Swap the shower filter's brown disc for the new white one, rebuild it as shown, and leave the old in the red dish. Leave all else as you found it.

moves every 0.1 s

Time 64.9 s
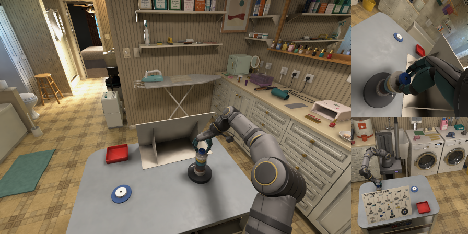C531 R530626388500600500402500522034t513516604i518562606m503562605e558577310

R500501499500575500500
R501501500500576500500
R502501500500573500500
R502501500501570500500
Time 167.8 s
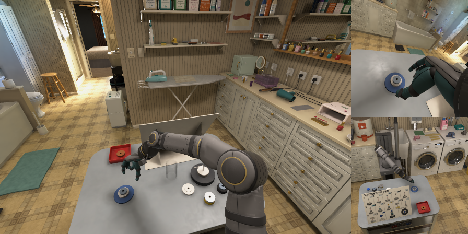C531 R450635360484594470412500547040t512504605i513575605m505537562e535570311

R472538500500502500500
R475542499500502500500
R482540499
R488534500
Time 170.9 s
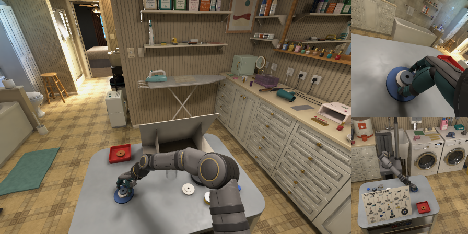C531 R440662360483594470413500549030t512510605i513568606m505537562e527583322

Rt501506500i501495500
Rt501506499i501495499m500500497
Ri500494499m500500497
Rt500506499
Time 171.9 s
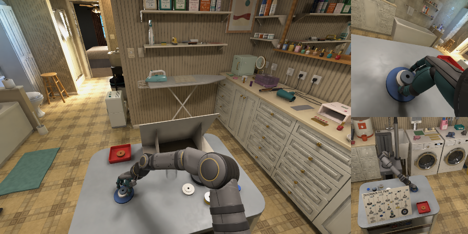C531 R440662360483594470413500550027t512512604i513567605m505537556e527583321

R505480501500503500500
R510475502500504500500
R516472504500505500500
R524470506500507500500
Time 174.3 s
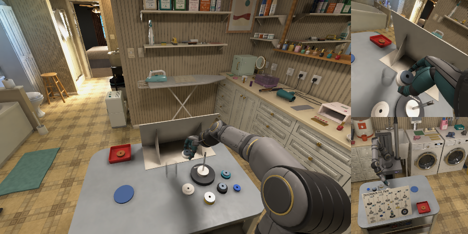C531 R514622380468594489469500595027t512512604i513567605m505537556e548557286

R546493512500510500500
R540495510500508500500
R535498509500506500500
R529500508500505500500
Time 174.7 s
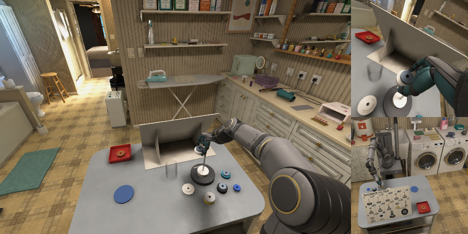C531 R528620383466594493478500598027t512512604i513567605m505537556e551558286

R523502507
R515503505500503500500
R509505503
R505504501
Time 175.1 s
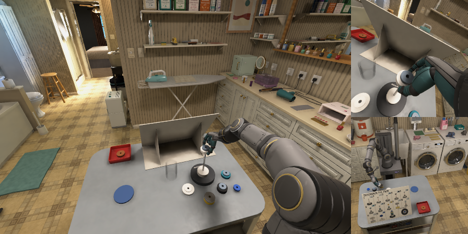C531 R534621385466594494482500598027t512512604i513567605m505537556e553559287

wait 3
R500500501
hold
R500501501
R499503500
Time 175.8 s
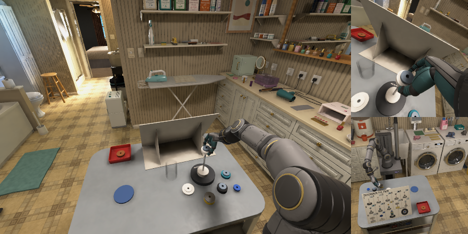C531 R535621385466594494482500598027t512512604i513567605m505537556e554559287

R499504500
R499505500
R499505501
R500505500
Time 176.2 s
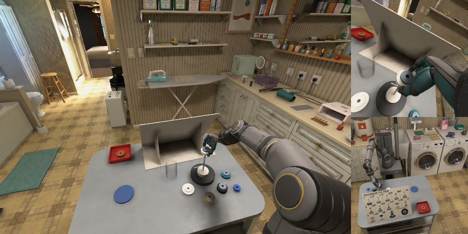C531 R534623385466594494482500598027t512512604i513567605m505537556e554559287

R500504500
hold
hold
hold
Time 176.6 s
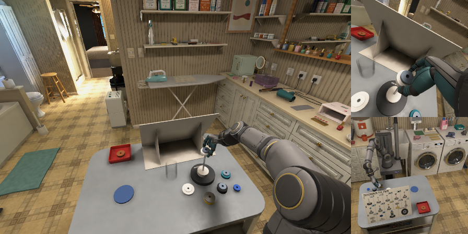C531 R534624385466594494482500598027t512512604i513567605m505537556e554559287

R500500501
hold
R500501501
R500503500
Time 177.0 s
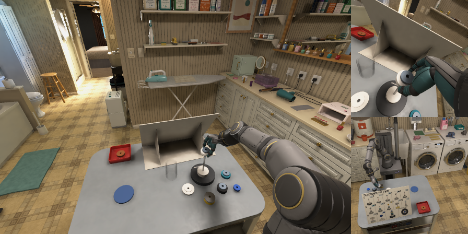C531 R534624385466594494482500598027t512512604i513567605m505537556e554559288

R500506500
R500507500
R500507500
R500506500
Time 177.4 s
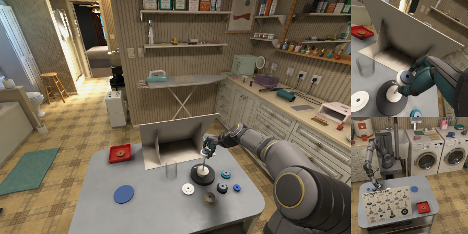C531 R534626385466594494482500598027t512512604i513567605m505537556e555560288

R500505500
hold
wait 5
R499500501
hold
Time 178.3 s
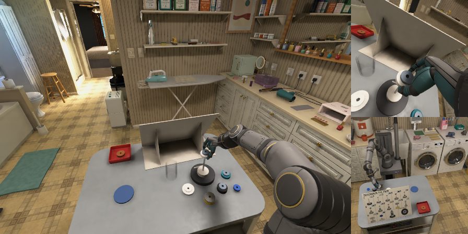C531 R534627385466594494482500598027t512512604i513567605m505537556e555560288

hold
R500500500
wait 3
R500504500
R500510500
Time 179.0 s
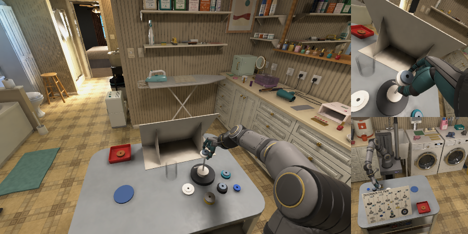C531 R534628385466594494482500598027t512512604i513567605m505537556e555560288

R500518501
R500525501
R501533501
R500538500
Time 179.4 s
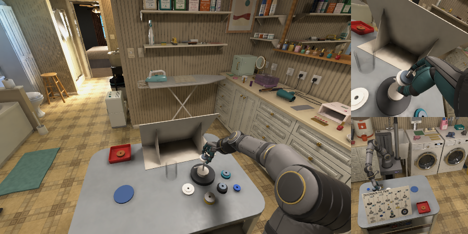C531 R534636385466594494482500598027t512512604i513567605m505537556e557562290

R500541500
R500540500
R500536500
R500530500
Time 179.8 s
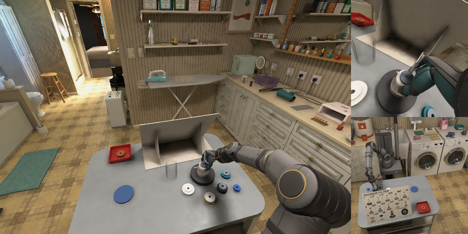C531 R534649385466594494482500598027t512512604i513567605m505537556e562567294

R500521500
R500514500
R500508500
R500505501
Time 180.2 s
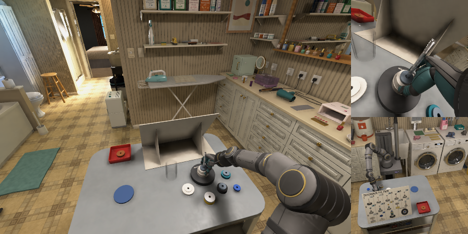C531 R534653385466594494482500598027t512512604i513567605m505537556e564569296

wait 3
Rt500504500i500496500
Rt500501500i500499500
Rt500499500i500501500
R500500500t500499500i500501500
Rt500498500i500502500
Rt500497500i500503500
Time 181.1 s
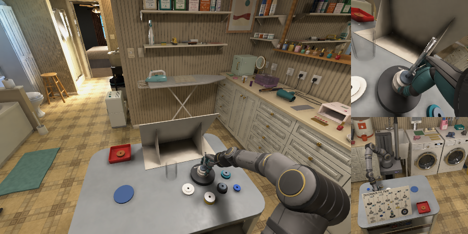C531 R534654385466594494482500598030t512510604i513569605m505537556e564570297

Rt500494500i500505500m500500501
Rt500495500m500500503
Ri500503500m500500505
hold
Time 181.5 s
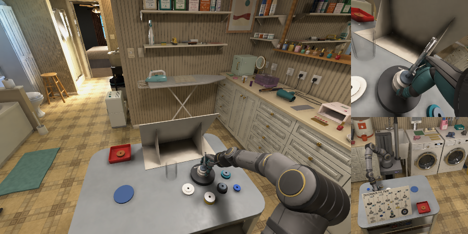C531 R534654385466594494482500598038t512505604i513574605m505537560e564570297

Rm500500503
hold
hold
R500493500
R500486500
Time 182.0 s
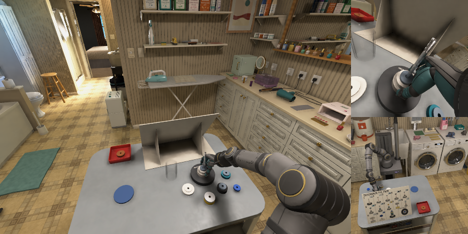C531 R534653385466594494482500598038t512504604i512574605m505537562e564569297

R500474500
R500465500
R500456500500501500500
R500450500500502500500
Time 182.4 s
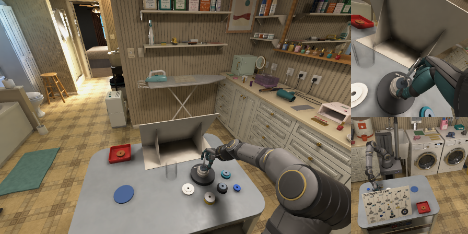C531 R534642385466594494483500598038t512504604i513574605m505537562e560565293

R500451501
R501456501500502500500t500499500i500502500
R505467500500502500500
R511477500500502500500
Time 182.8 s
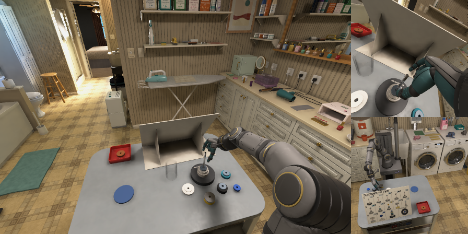C531 R535629385466594495485500599040t512503604i512575605m505537562e555560289

R521490497499502500500
R529500494500502500500
R536512487500503500500
R537522480500503500500
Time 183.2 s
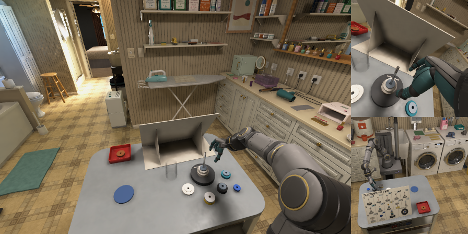C531 R544629383466594496488500599040t512503604i512576605m505537562e556560286

R535533472500504500500e518503483
R530542466499504500500
R521546464500504500500
R513546466500503500500
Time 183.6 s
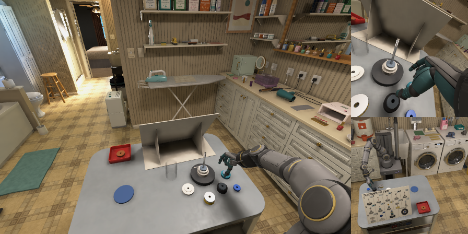C531 R553642372466594498492500600040t512503604i512576605m505537562e562561281

R507542474500503500500
R503536481
R501528490
R500520495
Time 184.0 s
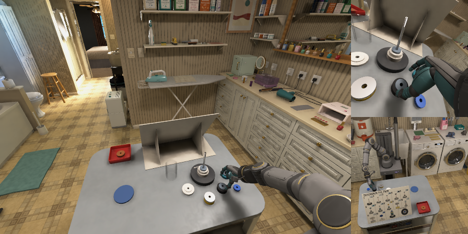C531 R554653366466594499494499600040t512503604i512576605m505537562e568564278

R500512498
hold
hold
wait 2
R499505500
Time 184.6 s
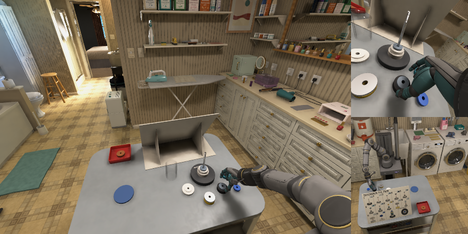C531 R554655366466594498494500600040t512503604i512576605m505537562e569565279

R499510500
R499516500
R499519500
R499517500
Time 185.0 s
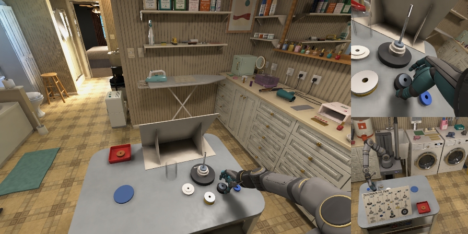C531 R554659366466594498494500600040t512503604i512576605m505537562e572567280

R500513500
R500508500
hold
hold
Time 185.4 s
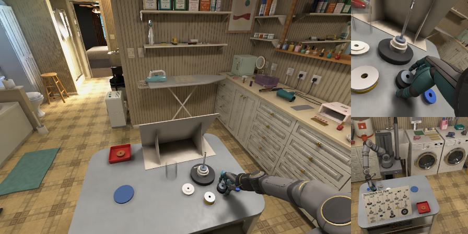C531 R554663366466594498494500600040t512503604i512576605m505537562e574569281

Rt500503500i500497500
Rt500509500i500491500
Rt500512500i500488500
Rt500501500i500499500
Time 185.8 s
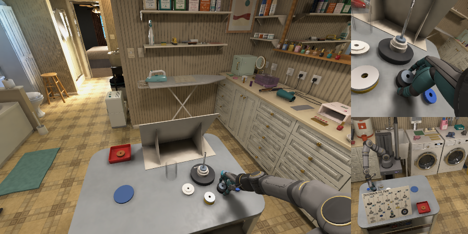C531 R554663366466594498494500600029t512510604i512568605m505537562e574569281

Rt501505500i501495500m500500499
Rm500500497
hold
Rt500506499i500495499m500500497
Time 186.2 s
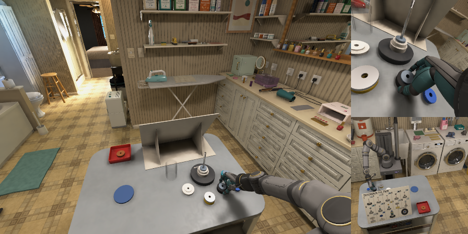C531 R554663366466594498494500600027t513512605i513566605m505537559e574569281

Ri500494499m500500497
hold
Rm500500498
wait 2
R500496501
R500492501
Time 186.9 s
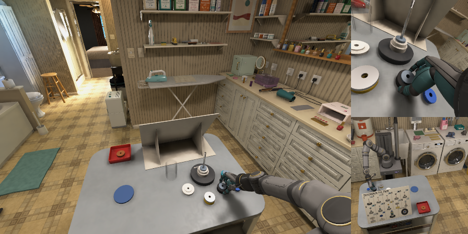C531 R554663366466594498494500600027t513512604i513566605m505537556e574569281

R500485501
R499480501
R498474502500499500500
R497468503500498500500
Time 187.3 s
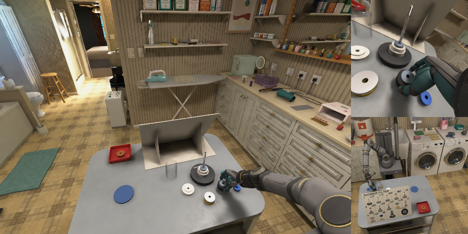C531 R554657366466594498494500600027t513512604i513566605m505537556e570566279

R496462505500497500500
R494457507500497500500
R490454510499497500500
R487453513499496500500
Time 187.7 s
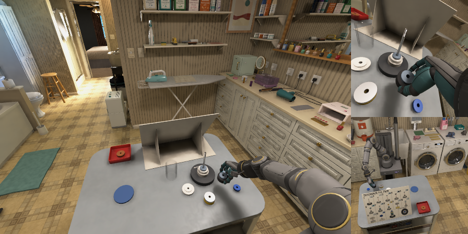C531 R552645368466594497491500600026t513512604i513566605m505537556e563560277

R483453516500496500500
R481455519500496500500
R479458521500496500500
R477462523500496501500
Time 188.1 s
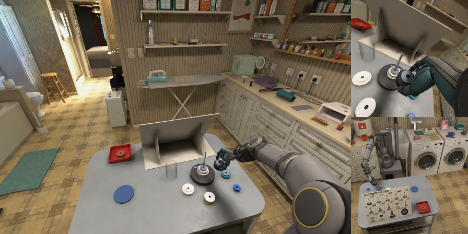C531 R547630373467594495487500599026t513512604i513566605m505537556e555557278

R476467524500496501500
R476473524
R478480522500498500500
R480487520500498500500
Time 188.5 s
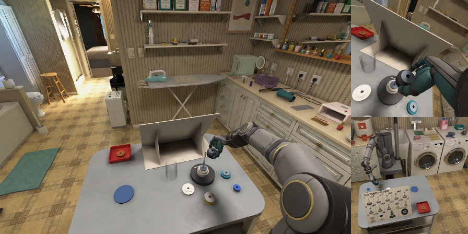C531 R540621379466594494483500599026t513512604i513566605m505537556e553557283

R484495517
R487501514
R492505509
R495505505
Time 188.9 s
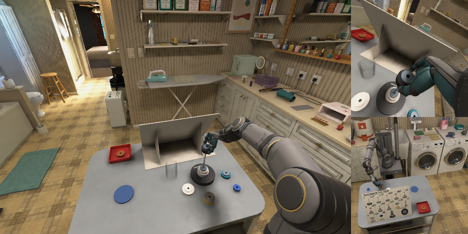C531 R534619385466594493482500598026t513512604i513566605m505537556e554559287

R498504502
R499503501
hold
hold
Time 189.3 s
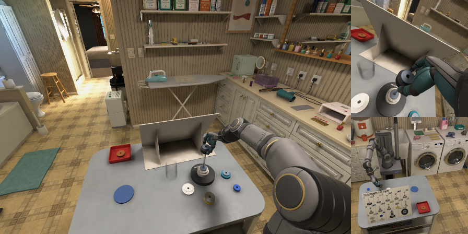C531 R534621385466594494482500598026t513512604i513566605m505537556e554559287

hold
R500502500
R500504500
R500505499
R500505500
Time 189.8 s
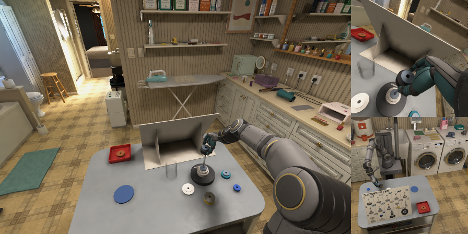C531 R534622385466594494482500598026t513512604i513566605m505537556e554559287

R500505500
R500505500
hold
hold
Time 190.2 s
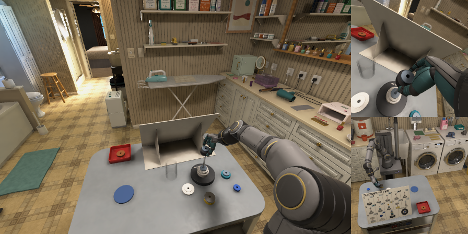C531 R534623385466594494482500598026t513512604i513566605m505537556e555560288

hold
hold
R500502501
R500505501
R500507501
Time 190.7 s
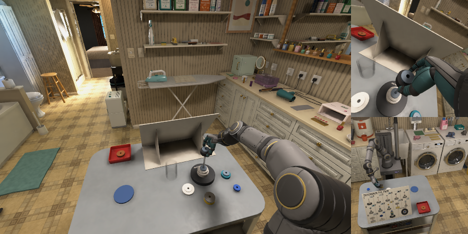C531 R534624385466594494482500598026t513512604i513566605m505537556e555560288

R500508500
R501508500
R501509500
R501512500
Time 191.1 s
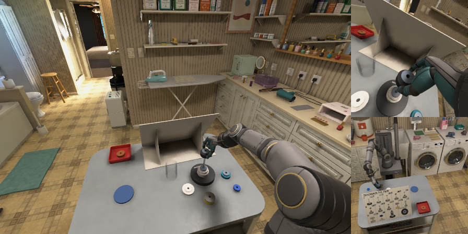C531 R534627385466594494482500598026t513512604i513566605m505537556e556560288

R500515500
R500522500
R500527500
R500534501
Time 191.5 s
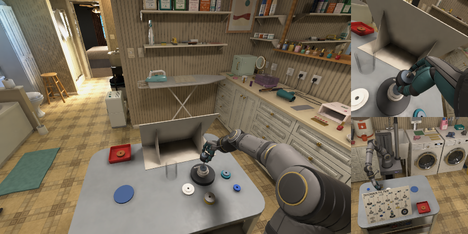C531 R534634385466594494482500598026t513512604i513566605m505537556e558562290

R499537501
R499535500
R500530500
R500522500
